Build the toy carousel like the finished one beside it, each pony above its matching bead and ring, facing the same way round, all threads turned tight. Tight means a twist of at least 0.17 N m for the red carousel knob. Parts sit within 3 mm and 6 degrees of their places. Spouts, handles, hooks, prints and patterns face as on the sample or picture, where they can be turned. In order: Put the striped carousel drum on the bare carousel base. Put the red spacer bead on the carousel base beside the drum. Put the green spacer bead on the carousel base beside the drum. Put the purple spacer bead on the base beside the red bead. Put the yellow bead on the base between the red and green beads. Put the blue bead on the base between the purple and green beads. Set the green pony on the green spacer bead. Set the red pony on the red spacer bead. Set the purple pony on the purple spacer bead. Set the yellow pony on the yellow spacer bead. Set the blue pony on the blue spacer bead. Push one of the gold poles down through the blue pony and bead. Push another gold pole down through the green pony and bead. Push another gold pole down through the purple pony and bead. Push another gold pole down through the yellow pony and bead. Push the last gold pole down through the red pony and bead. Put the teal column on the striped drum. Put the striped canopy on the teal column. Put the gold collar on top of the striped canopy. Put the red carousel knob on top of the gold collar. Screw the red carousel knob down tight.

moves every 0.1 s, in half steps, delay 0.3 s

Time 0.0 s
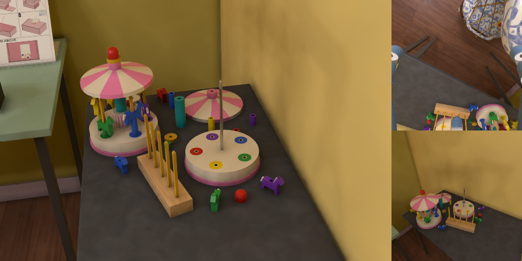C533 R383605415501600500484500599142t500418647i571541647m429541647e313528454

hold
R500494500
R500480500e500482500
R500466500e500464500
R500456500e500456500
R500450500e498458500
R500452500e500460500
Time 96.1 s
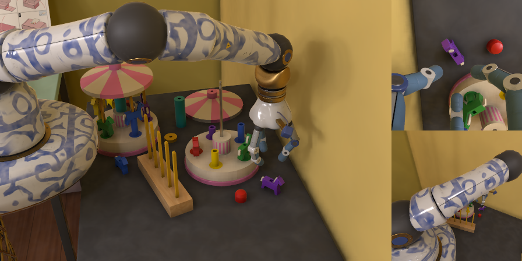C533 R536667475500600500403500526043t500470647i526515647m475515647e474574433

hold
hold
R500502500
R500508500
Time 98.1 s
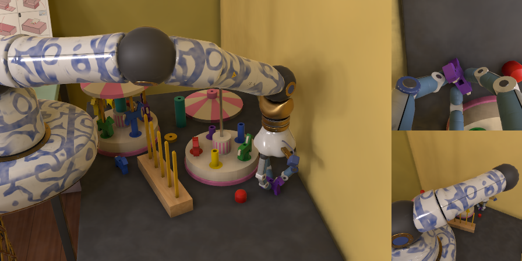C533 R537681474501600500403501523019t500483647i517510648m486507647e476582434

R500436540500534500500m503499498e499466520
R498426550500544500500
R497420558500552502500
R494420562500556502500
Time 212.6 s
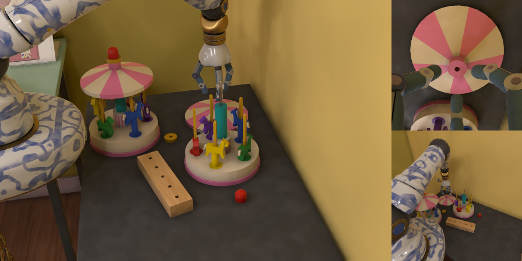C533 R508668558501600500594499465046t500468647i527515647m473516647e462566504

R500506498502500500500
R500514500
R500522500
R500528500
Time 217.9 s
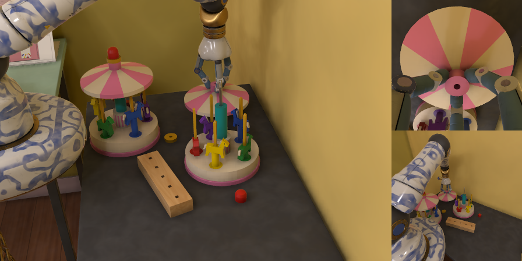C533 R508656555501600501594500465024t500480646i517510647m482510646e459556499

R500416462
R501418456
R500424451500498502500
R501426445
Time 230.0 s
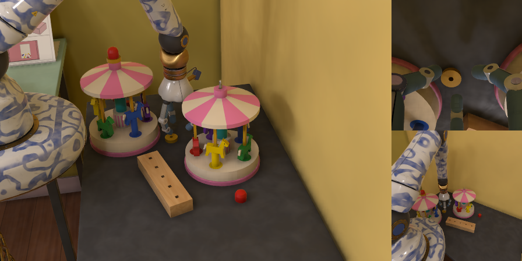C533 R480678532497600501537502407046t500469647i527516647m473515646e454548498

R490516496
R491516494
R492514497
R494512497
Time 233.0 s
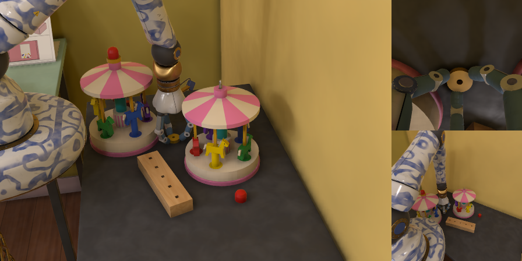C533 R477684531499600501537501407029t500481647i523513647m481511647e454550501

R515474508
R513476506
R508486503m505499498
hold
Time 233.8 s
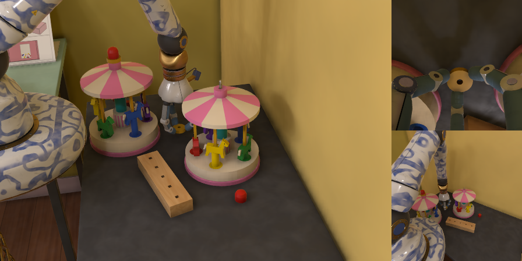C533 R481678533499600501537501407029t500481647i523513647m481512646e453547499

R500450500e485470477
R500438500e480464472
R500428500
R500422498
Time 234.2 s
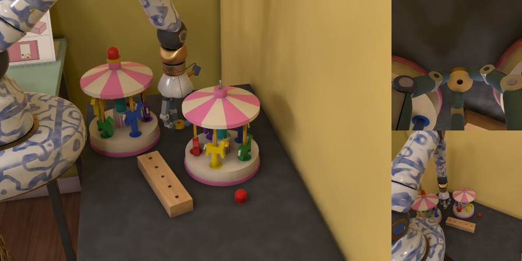C533 R481671533499600501537501407029t500481647i523513647m481512646e451543496

R508418491
R514416486t500503499i493498498m504499499
R524418476
R532420465500502500500
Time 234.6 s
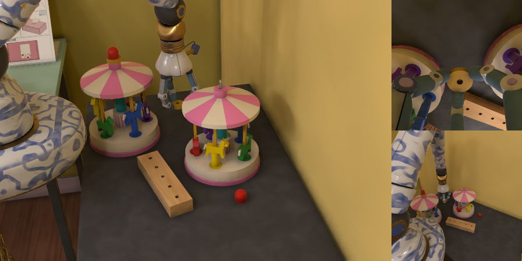C533 R482654532500600501537501407029t500481647i523513647m481512646e443533490

R542426454
R549432449
R554442442500502500500e496494465
R559448439e502500466
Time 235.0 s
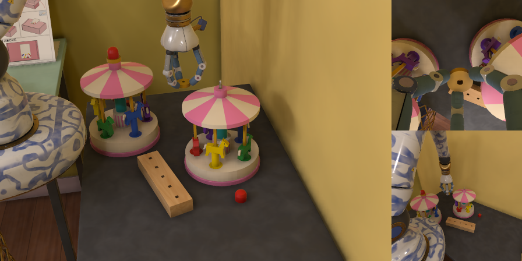C533 R489636524500600501536501407029t500481647i522514647m481512647e437526483

R559456439498502498500e506502473
R554464444498502498500
R542476452
R532486467500502500500
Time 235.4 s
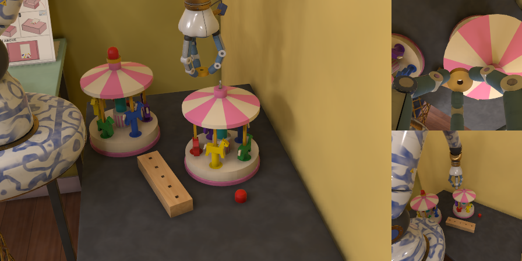C533 R501624511501600501535501406029t500481647i522514647m481512647e437526475

R517494483
R505500495
hold
hold
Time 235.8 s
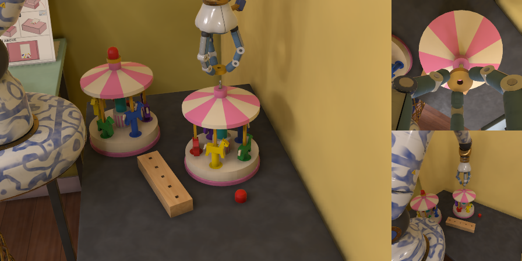C533 R508620503501600502534501406029t500481647i522514647m481512647e439527473

R500506500
R500512500498500498500
R500518502
R500520502
R500522500
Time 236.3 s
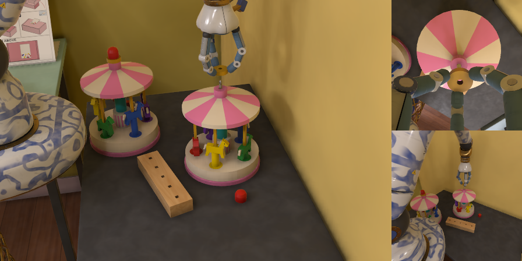C533 R508621503501600501534501406029t500481647i522514647m481512647e439527473

R500522500
R498522500
R498522500
R500518500
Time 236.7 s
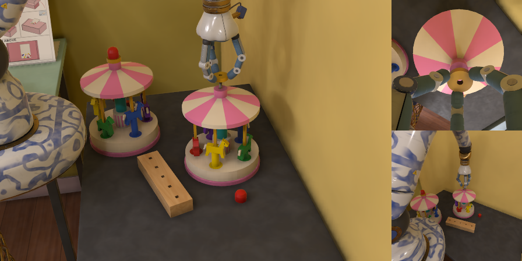C533 R508626503502600501534500406029t500481647i522514647m481512647e441528473

R502514500498500500500
hold
hold
hold
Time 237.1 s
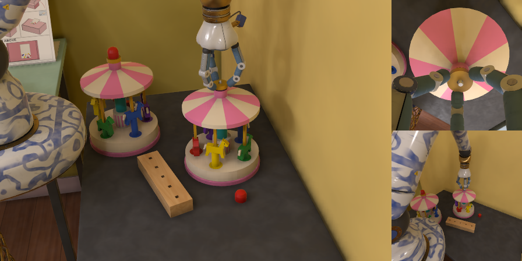C533 R508630503502600501534500406029t500481647i522514647m481512647e442529474

Rt500501499i495497498m504499499
Ri498499500m501500500
Rt500499500i501500500m499500500
Rt500499500i501501500m499501500
Rt500498500i502501500m498501500
Rt500497500i502501500m498502500
Rt500493500i505503500m495503500
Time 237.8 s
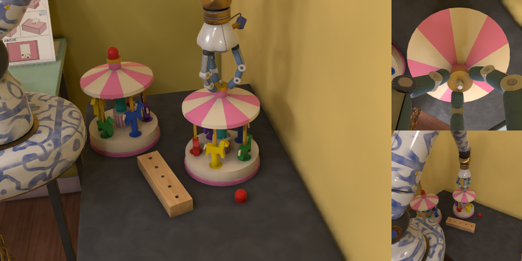C533 R508631503502600500534499406031t500480647i523514647m480512647e442530474

Rt500489500i507504500m493504500
Ri505502500m494503500
Ri501500500m496501500
Ri498499500
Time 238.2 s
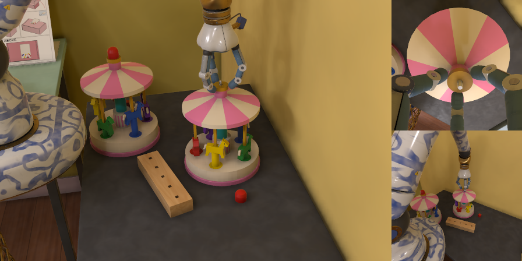C533 R508631503502600500534499406037t500477647i526515647m478514647e442530474

hold
hold
hold
R498484500
R498466500
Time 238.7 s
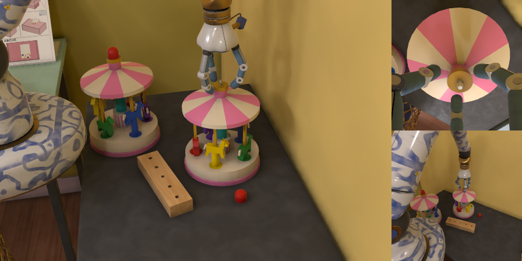C533 R508631503502600500534499406049t500468647i528517647m472516647e442530474

R500448498500498500500
R501438496500494500500
R502444490500482502500
R505460483500466502500t500502500i498498500m502499500
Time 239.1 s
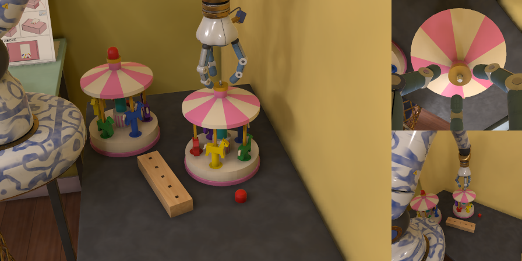C533 R508624503502600500535499406049t500468647i528517647m472516647e440528474

R509486471500444500500t500503499i495496498m505497498
R510506461500428500500t500502500i498499499m502499499e508508465
R511520457500418500500m501500500
R512526453500412500500i501501501
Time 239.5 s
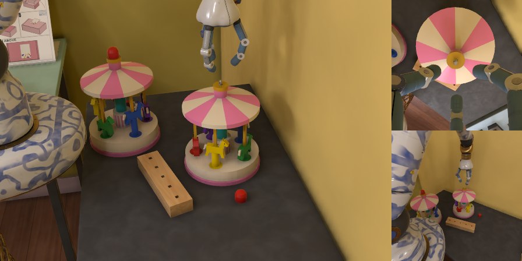C533 R509615501502600500553499415047t500469646i527516647m473516647e437526472

R512528453498408502500
R512526453498410500500
R514526454500410500500
R511528455500410500500e516522454
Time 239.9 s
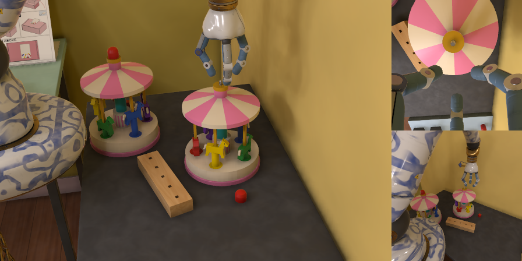C533 R512621489501600500596499472044t500470646i526515647m474515647e440529462

R511528455498410500500e514524452
R512526453498408500500
R512526453500408500500
R511528455500412500500
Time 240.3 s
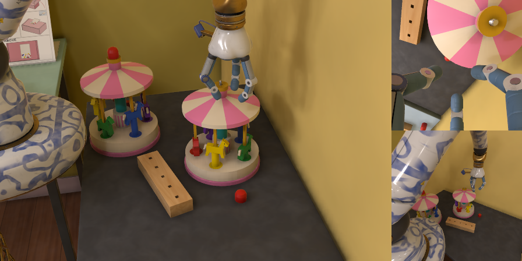C533 R514627479501600500592499540044t500470646i526515647m474515647e443534453

R511538459500422500500
R509550467498436500500
R506568477498452500500
R502582486500472500500e526544476
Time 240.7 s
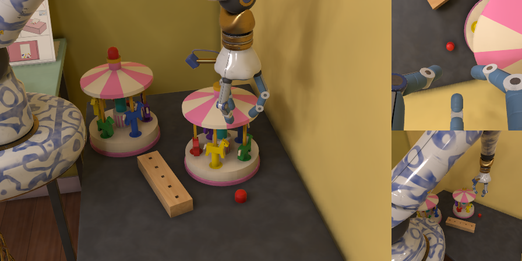C533 R517633470501600500554499584044t500470646i526515647m474515647e445538445

R503596494500488500500
R502604498
R500602500
R498592500500500498500
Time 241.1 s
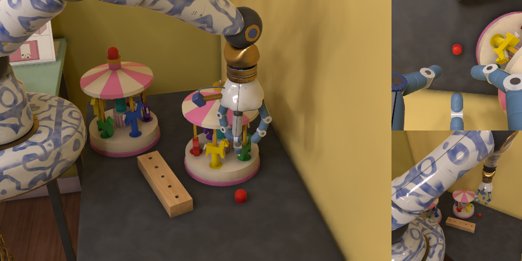C533 R518652465500600500525500597044t500470646i526515647m474515647e452550438

R498572500
R500550500
R500526500
R500508500
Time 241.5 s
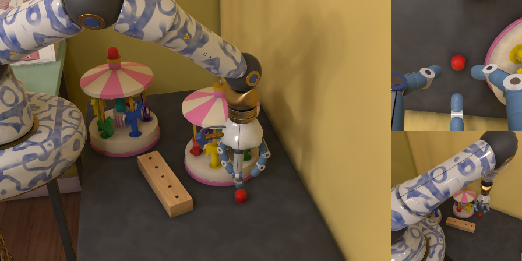C533 R518672465501600500524500597044t500470646i526515647m474515647e459560439

hold
hold
R500502500
R500506502
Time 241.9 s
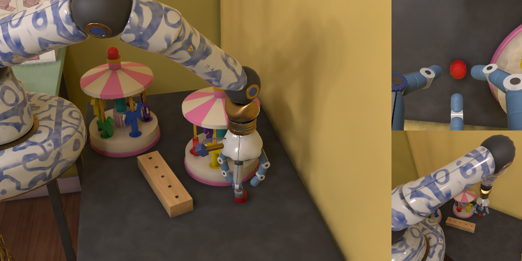C533 R518676465501600500525500597044t500470646i526515647m474515647e460563439

R500510502
R498514502e505512497
R498522502e506516499
R500528502t500502500i497498500m502498500e508520501
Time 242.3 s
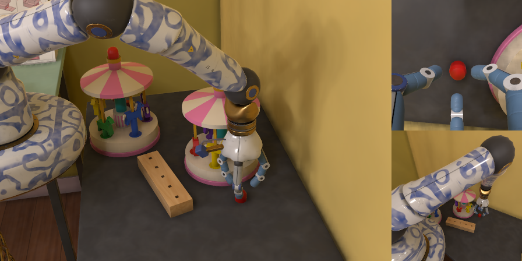C533 R518677466501600500525500597044t500470646i526515647m474515647e461563440

R500524502t500505500i495497500m504497500
R500516500m504497500
Rt500505500i495497500m505497500
R500502500t500505500i495497500m505497500
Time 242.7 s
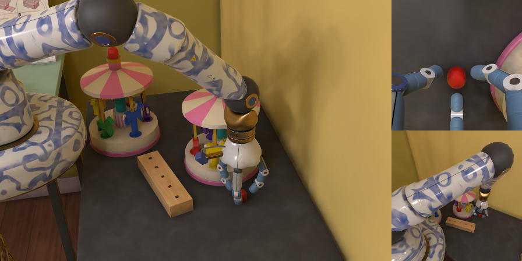C533 R518682466501600500525500597042t500471646i525515647m475515647e462566439

Rt500505500i495497500m505497500
Rt500505500i495497500m505497500
Rt500505500i495497500m505497500
Rt500501500i498498499m502499499
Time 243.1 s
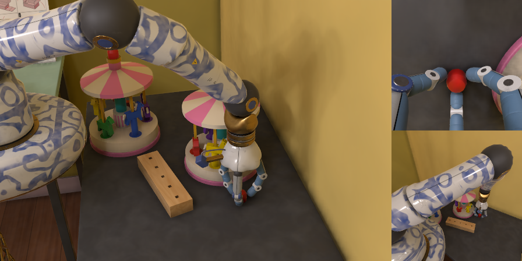C533 R518684466501600500525500597027t500478646i518511647m481511647e462568440

R500498500t500504498i494496496m506496496
R500486500t500507496i490494494m511494494
R500470500t500509496i488494494m511494494
R500450500i489494495
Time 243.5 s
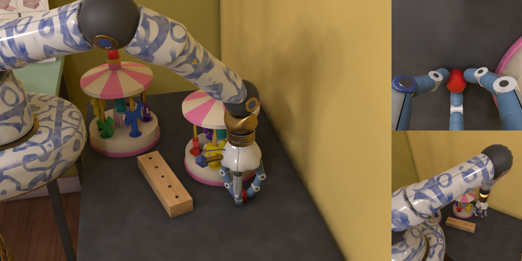C533 R518684466501600500525500597023t500480647i516509647m483510647e462568440

R500436500
R500428500
R500422500
R500420502500498502500
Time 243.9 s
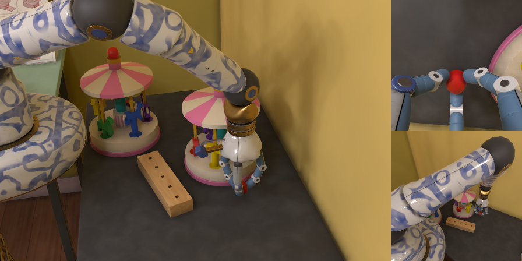C533 R518673466501600500525500597021t500481646i516509646m483509646e459561439

R497418504500492502500e474462496
R496418510500478500500e475466494
R495418517500464500500e476468500
R494422527500448502500e479474503
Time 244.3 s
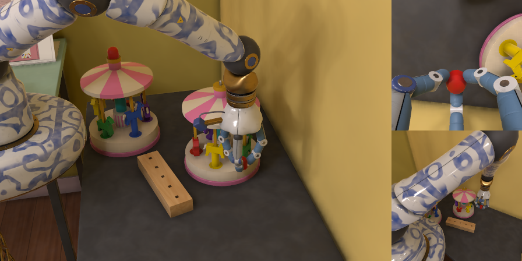C533 R518656467501600500522500598021t500481646i516509646m483509646e453551439

R492428535500434502500e486480502
R492442539500424500500e492488501
R491454541500420500500e496496499
R491464541500418502500e502502500
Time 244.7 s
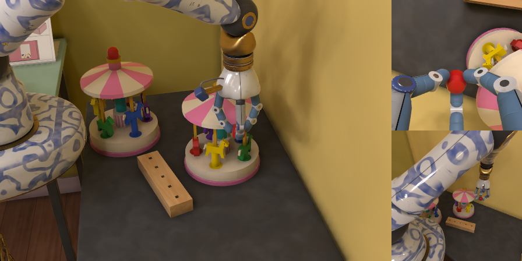C533 R516640471501600500491500600021t500481646i516509646m483509646e449546439

R489470543500416502500e506506501
R489474543500416500500e506508501
R491474543500418500500e508508501
R491474543500418500500
